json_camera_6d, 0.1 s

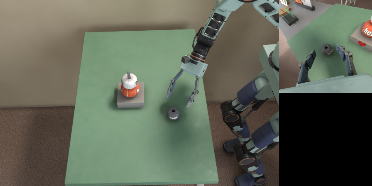R 167 26 1409, -39 90 18, -83 -43 36, 83. Camera 2030, -3 -60 -80
{"arm": {"position": [0.167, 0.026, 1.409], "rotation": [-0.408, 0.011, -0.913, -0.826, -0.430, 0.364], "gripper": 0.083}}

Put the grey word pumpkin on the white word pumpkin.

{"arm": {"position": [0.164, 0.036, 1.414], "rotation": [-0.408, 0.011, -0.913, -0.826, -0.430, 0.364], "gripper": 0.083}}
